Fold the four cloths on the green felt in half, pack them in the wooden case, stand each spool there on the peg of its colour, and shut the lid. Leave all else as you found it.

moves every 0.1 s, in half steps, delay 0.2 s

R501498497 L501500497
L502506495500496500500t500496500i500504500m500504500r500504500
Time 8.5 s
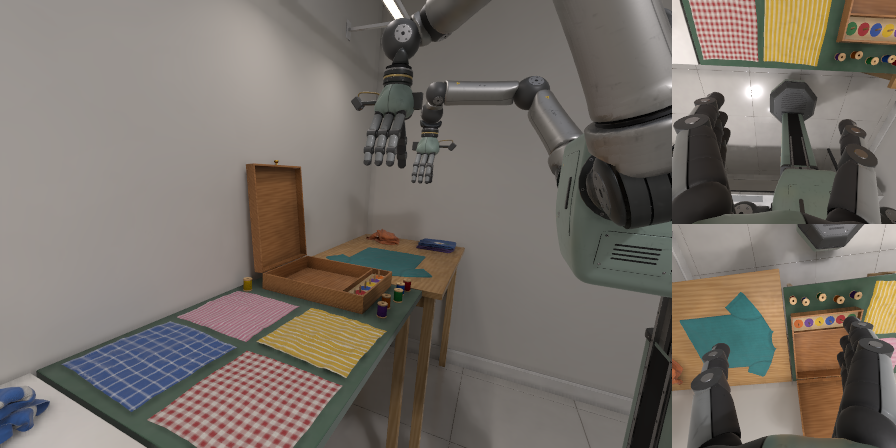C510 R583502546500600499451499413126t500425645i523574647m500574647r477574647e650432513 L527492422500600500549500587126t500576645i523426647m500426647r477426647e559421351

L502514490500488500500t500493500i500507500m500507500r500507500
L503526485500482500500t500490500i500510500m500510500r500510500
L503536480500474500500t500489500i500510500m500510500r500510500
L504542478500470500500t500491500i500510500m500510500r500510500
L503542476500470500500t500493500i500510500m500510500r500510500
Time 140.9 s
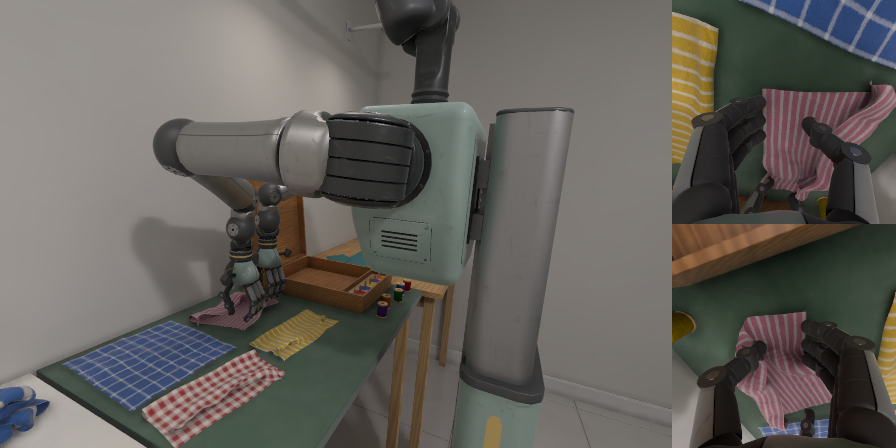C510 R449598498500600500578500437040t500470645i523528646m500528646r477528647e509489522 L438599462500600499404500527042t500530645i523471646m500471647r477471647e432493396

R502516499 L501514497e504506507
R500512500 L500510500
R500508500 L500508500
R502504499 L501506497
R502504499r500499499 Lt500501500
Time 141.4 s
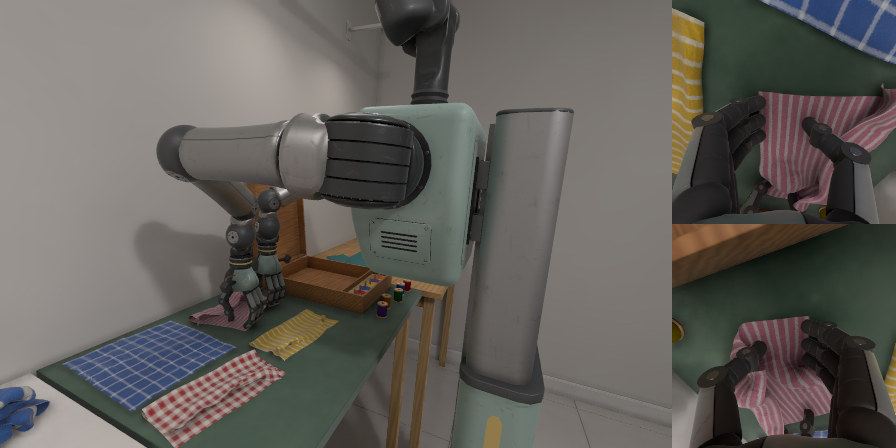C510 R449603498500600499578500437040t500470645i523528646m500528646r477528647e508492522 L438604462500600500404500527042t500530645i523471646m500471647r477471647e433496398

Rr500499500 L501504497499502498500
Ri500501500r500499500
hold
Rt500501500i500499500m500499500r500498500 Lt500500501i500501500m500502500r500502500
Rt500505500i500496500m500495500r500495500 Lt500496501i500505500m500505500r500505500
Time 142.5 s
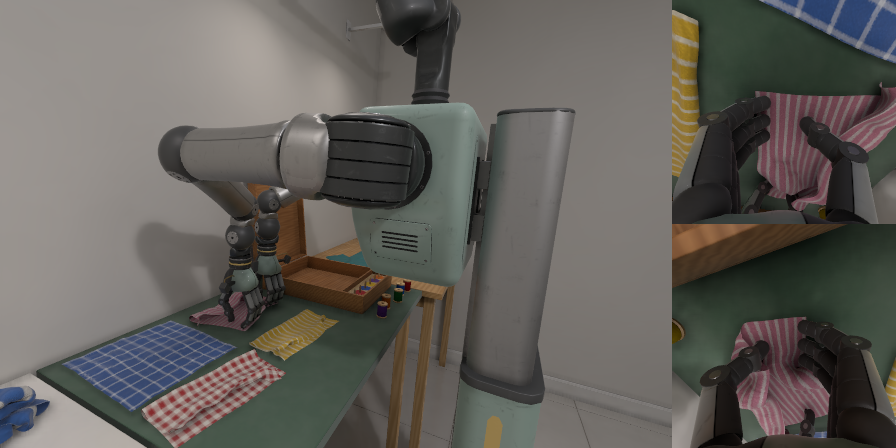C510 R449603499500600499578500437032t500474645i523524646m500523646r477524647e508492522 L437604462500600500404500528033t500528645i523477646m500477647r477477647e433496398

Rt500505500i500496500m500496500r500495500 Li500505500m500505500r500505500
Rt500501500i500496500m500496500r500495500 Li500505500m500505500r500505500
Ri500496500m500496500r500495500 Li500505500m500505500r500505500
Ri500496500m500496500r500495500 Li500505500m500505500r500505500
R505504497i500496500m500496500r500495500 Lt500499500i500505500m500505500r500505500
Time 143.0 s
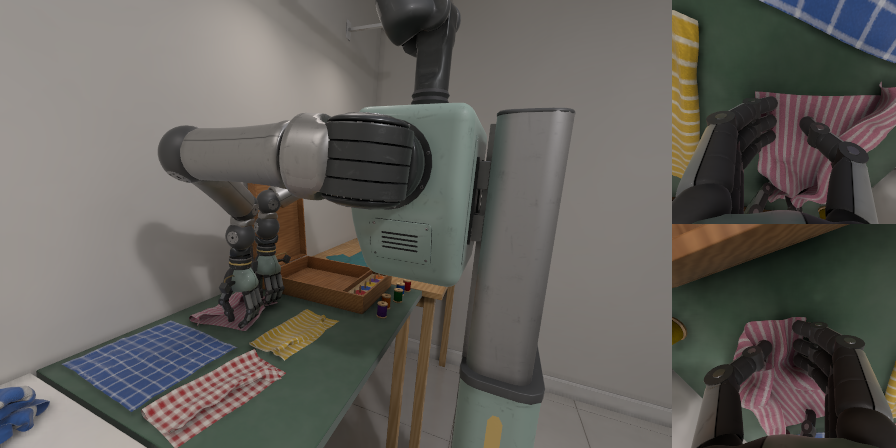C510 R449603499500600500578500437023t500477645i523518646m500518646r477517647e508492521 L438604462500600500404500528026t500528645i523484646m500484647r477484647e433496398

Ri500496500m500496500r500495500 Li500505500m500505500r500505500
Ri500496500m500495500r500495500 Li500505500m500505500r500505500
Ri500496501r500494500 Lt500499500i500505500m500505500r500505500
Ri500496500m500495500r500494500 Li500505500m500505500r500506500
Ri500495500m500495500r500494500 Li500505500m500505500r500506500
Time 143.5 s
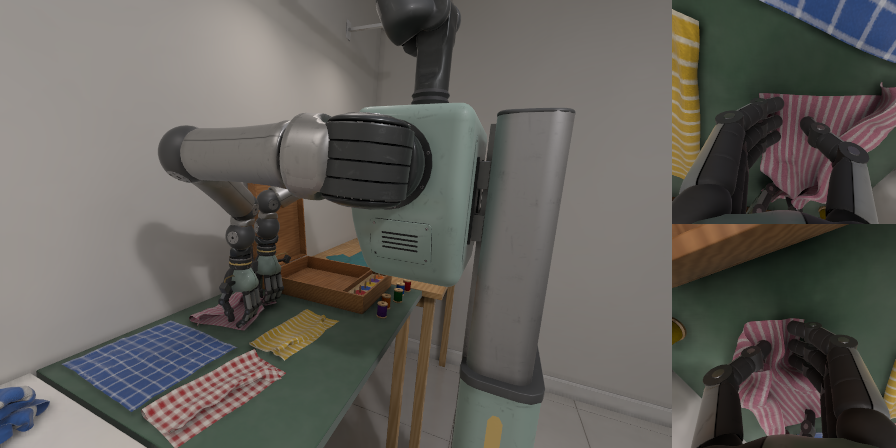C510 R449603499500600500578500437018t500476645i523512646m500512646r477511647e508492521 L438604462500600500404500528019t500528645i523491647m500491647r477491647e433496398

Ri500494500m500495500r500494500 Lt500499500i500505500m500506500r500506500
Ri500495500m500495500r500494500 L503506496t500493498i500503498m500503498r500504498
Ri500495500m500495500 Lt500479493i500509495m500509495r500510495
Ri500494500m500495500 Lt500468486i500514492m500514492r500515492
R504504498t500514495i500494497m500494497r500493496 Lt500469485i500514492m500514492r500514492
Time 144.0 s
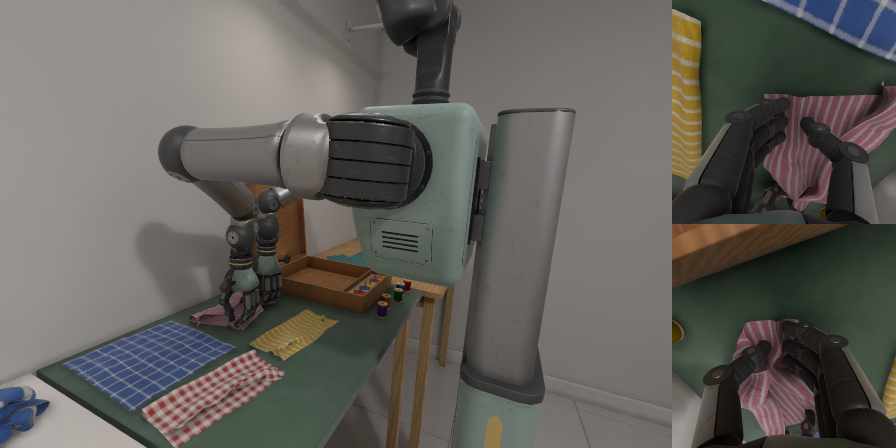C510 R449603498500600500578500437011t500476645i523505647m500504647r477502647e508492521 L438604462500600500404500528010t500527645i523499646m500499646r477498646e433496398

Rt500527489i500488494m500489494r500487493 Lt500474487i500510495m500515493r500511495
Rt500534482i500484490m500485490r500483490 Lm500517492r500506497
Rt500528485i500488493m500485492 Lt500477488i500503500m500519492
Rt500526485m500483492r500493496 Lm500521490r500503499
Ri500496499 Lt500480489
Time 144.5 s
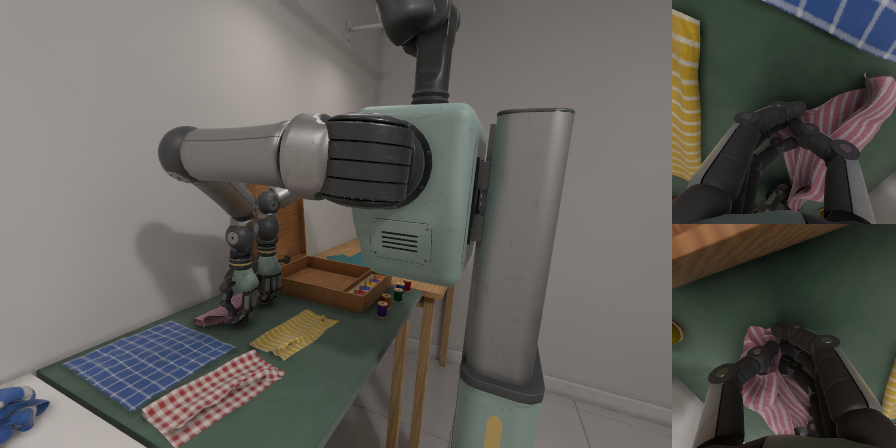C510 R449603499501600500578499437000t500486643i523494642m500502645r477491642e508492521 L438604462500600500404500528000t500513641i523514638m500497646r477513639e433496398

Rm500481491 Lt500485492i500501500
hold
Rm500480491
Lt500486492
Lt500485492
hold
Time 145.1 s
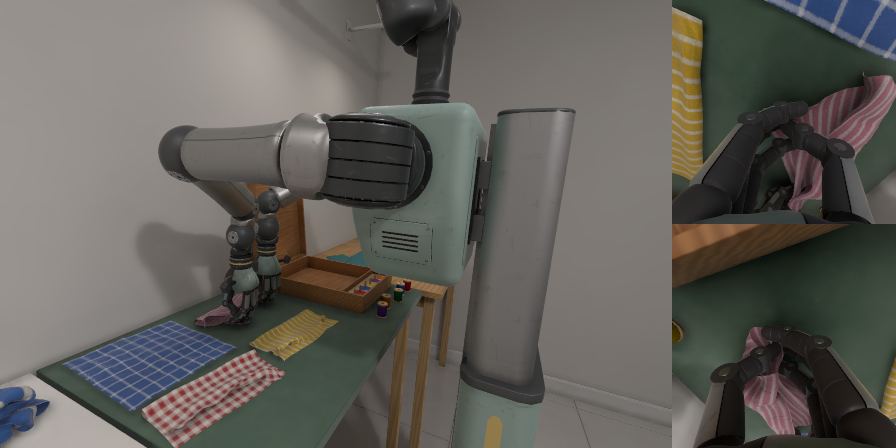C510 R449603499501600500578499437000t500488642i523486639m500503646r477488640e508492521 L438604462501600500404501528000t500505638i523516638m500495648r477515638e433496398

hold
Lt500484491
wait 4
L500506496
hold
hold
hold
L499500494r500501500
L499492494t500494496i500489504m500513492r500490503
L498484496t500514503i500470508m500491497r500470507
R504500498 L499480498t500528506i500458508m500478498r500459507
L502482499t500530506i500467505m500477500
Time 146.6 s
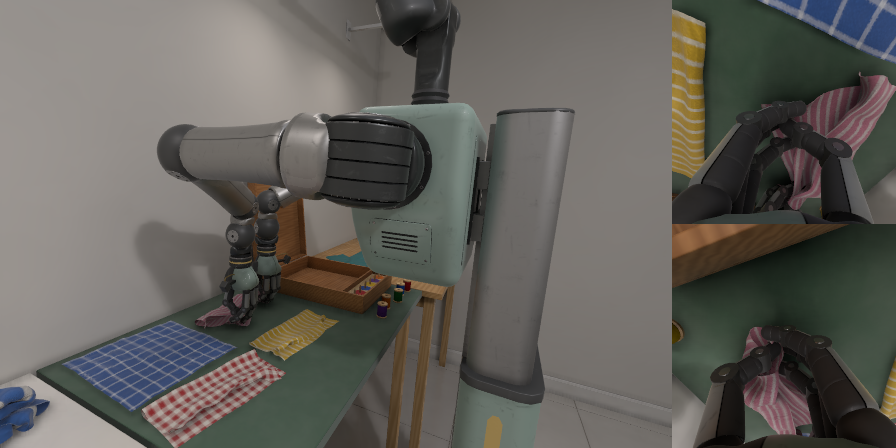C510 R449603499501600500578499437000t500488642i523486639m500504646r477488640e508492521 L438602462501600499404501528000t500504639i523510640m500493648r477510641e433495398

Rt500524486 L504484498t500521503i500479501m500480500r500478501
L501488497t500510501i500488500m500490500r500489500
L501492497
hold
hold
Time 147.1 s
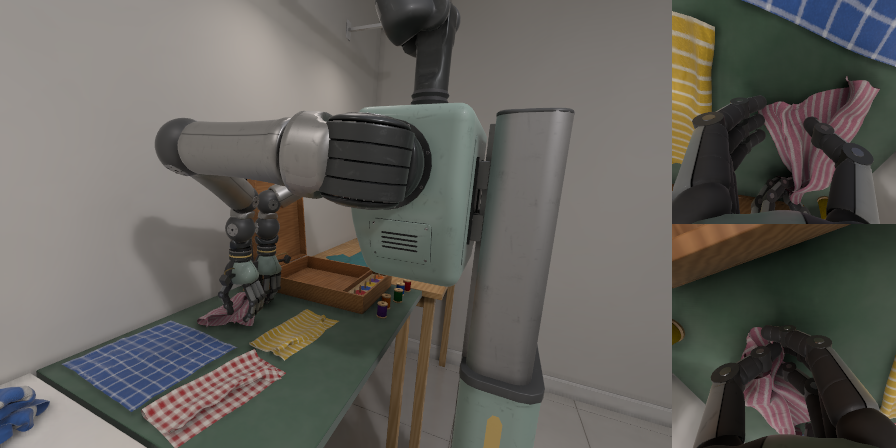C510 R449603499501600500578499437000t500488642i523486639m500504646r477485638e508492521 L438599462501600499404501528046t500533645i523470647m500469646r477470647e433493397

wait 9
L504500503500492500500t500499500i500501500r500501500
L505500509500484500500t500495499i500503500m500502500r500502500
L506504512500476500500t500498500i500502500m500501500r500501500
L507508514500472500500t500497500i500502500m500502500r500502500
L506510511500472500500t500501500i500501500m500501500r500501500
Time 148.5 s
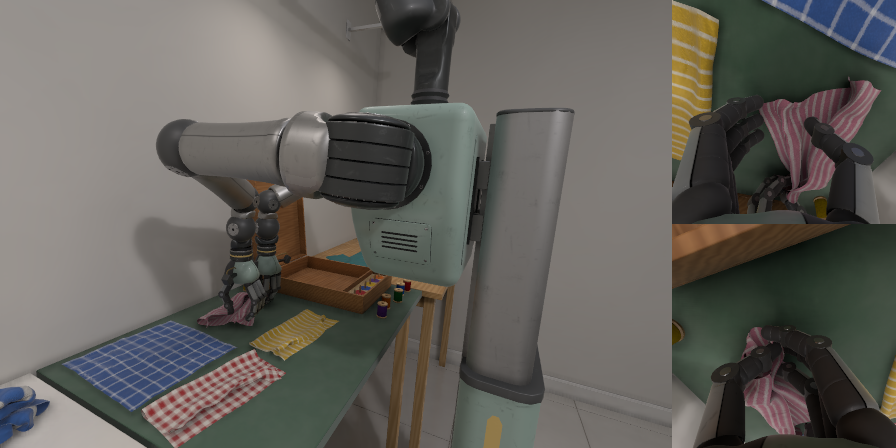C510 R449603499501600500578499437000t500488642i523486639m500504646r477485638e508492521 L439599463501600499403501523046t500532645i523469647m500469646r477469647e433493398

L503510505500474500500t500501500
L503516501500484500500
L501518497500494500500
L501514497
L501512497
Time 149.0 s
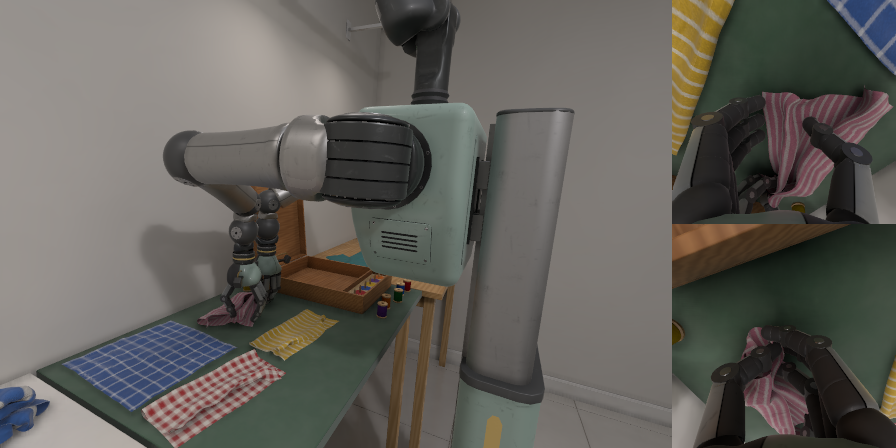C510 R449603499501600500578499437000t500488642i523486639m500504646r477485638e508492521 L440602466501600499400501500044t500531645i523470647m500470646r477470647e434498400

hold
hold
hold
hold
Lt500498501i500504500m500503500r500503500
Lt500496501i500505500m500505500r500505500
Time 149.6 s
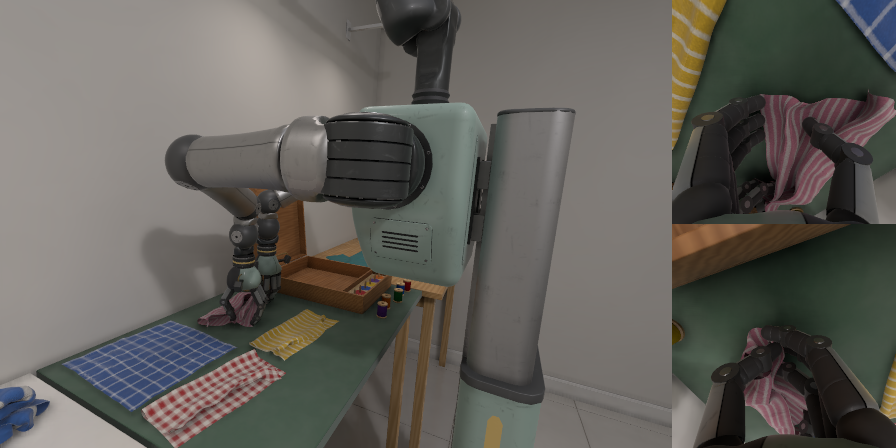C510 R449603499501600500578499437000t500489642i523486639m500504646r477485638e508492521 L439604466500600499400500499043t500531644i523471647m500470646r477470647e435499400

Li500505500r500505500
Lt500495500i500505500m500505500r500505500
Lt500495500i500505500m500505500r500505500
Lt500499500i500505500r500505500
Li500505500m500505500r500505500
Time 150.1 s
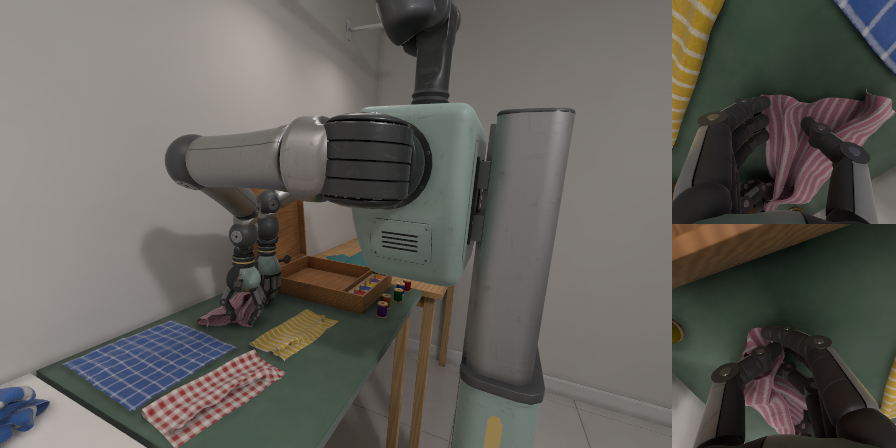C510 R449603499501600500578499437000t500489642i523486639m500504646r477485638e508492521 L439604466500600499400500499036t500529645i523477647m500476646r477476647e435499400

Li500505500m500504500r500505500
Li500505500m500504500r500505500
Li500505500m500505500r500505500
Lt500499500i500505500r500505500
Li500505500m500505500r500505500
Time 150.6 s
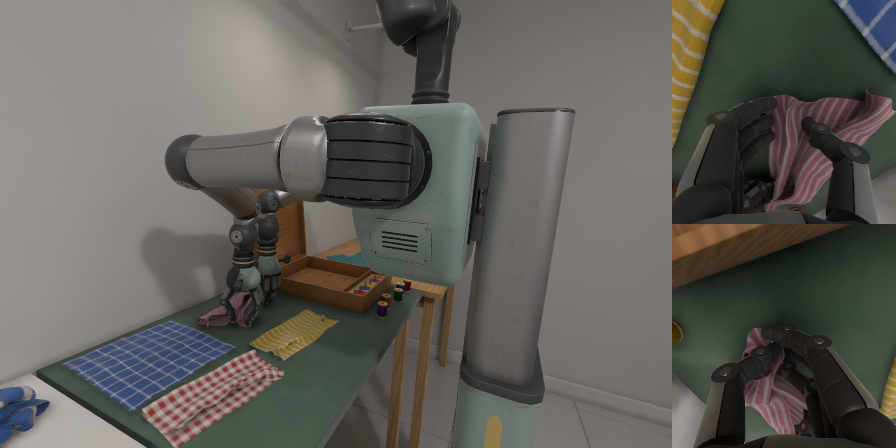C510 R449603499501600500578499437000t500489642i523486639m500504646r477485638e508492521 L439604466500600499400500499030t500529645i523484647m500482646r477484647e435499400

Li500506500m500505500r500505500
Li500506500m500505500r500505500
Li500506500m500505500r500505500
Li500506500m500505500r500505500
Lt500499500i500506500m500505500r500505500
